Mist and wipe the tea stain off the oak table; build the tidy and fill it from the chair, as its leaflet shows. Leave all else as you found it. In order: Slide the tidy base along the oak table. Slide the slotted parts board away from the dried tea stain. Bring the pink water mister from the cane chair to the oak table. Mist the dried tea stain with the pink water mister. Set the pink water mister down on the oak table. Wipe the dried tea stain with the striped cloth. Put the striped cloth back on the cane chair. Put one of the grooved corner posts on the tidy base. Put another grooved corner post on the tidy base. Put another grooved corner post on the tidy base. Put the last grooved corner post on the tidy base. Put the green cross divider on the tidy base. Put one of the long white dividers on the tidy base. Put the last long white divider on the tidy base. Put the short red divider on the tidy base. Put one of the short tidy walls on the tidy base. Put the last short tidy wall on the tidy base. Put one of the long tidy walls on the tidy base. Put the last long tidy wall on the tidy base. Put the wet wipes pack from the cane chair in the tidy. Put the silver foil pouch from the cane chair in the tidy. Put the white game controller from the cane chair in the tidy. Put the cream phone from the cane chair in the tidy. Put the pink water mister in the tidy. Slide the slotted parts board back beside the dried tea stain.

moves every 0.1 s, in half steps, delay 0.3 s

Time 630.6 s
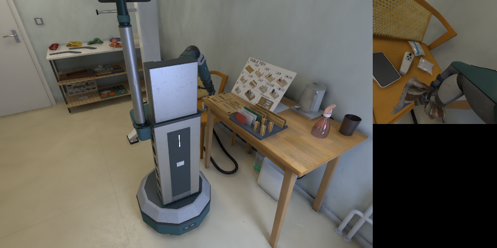C535 R552714654500600499554501584004t516527625i521545624m506547626e510593582

hold
R500498500500500500500
hold
hold
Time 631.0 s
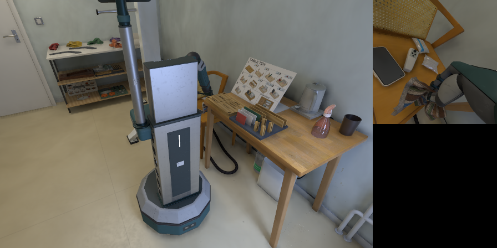C535 R551724656500600500553500585004t516527625i521545624m505547626e511601585

hold
hold
hold
hold
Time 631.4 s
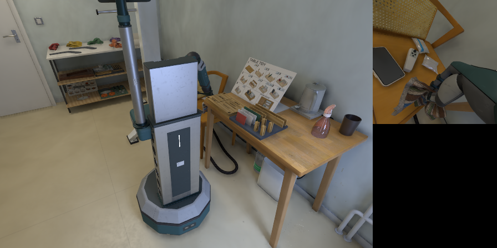C535 R551724656500600500553500585004t516527625i521545624m505547626e511601585

hold
hold
hold
hold
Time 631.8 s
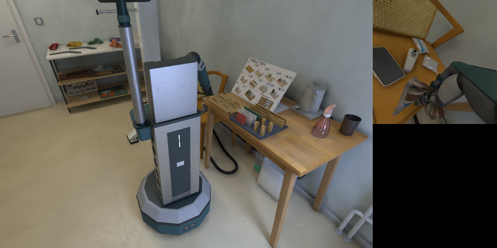C535 R551724656500600500553500585004t516527625i521545624m505547626e511601585

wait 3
R500532504
R502562508
R500572506
R500558504
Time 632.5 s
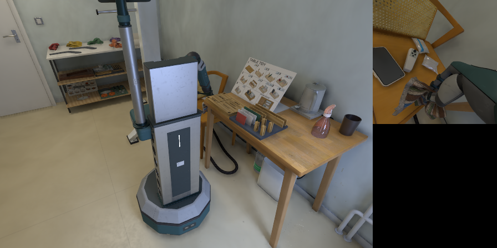C535 R551726656500600500553500585004t516527625i521545624m505547626e511603586

R500548500
R500544500
R500542500
R500542500
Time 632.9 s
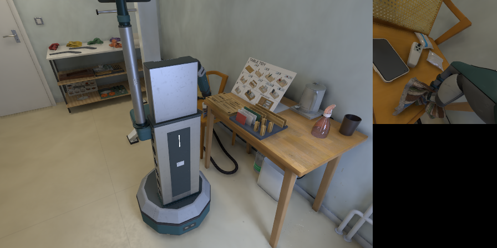C535 R552738657500600500553500585004t516527625i521545624m505547626e512613587

R498544500
R500542500
R500526500
hold
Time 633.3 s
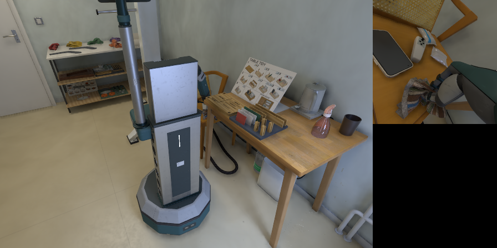C535 R552748657500600500553500585004t516527625i521545624m505547626e512623588

hold
Rt502527491i497485492
Rt501515496i499499499m499504499
Rt500492500i501526504m498529503
Rt499476500i500545502m499538501
Rt499470500i499538500m499538499
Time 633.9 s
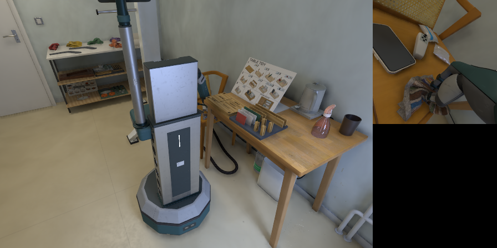C535 R552751657500600500553500585004t516527625i521546624m505547626e512627588

Rt499479499i499525497m500521497
Rt500492499i500509498
Rt500499500i500503499
Rm500501500
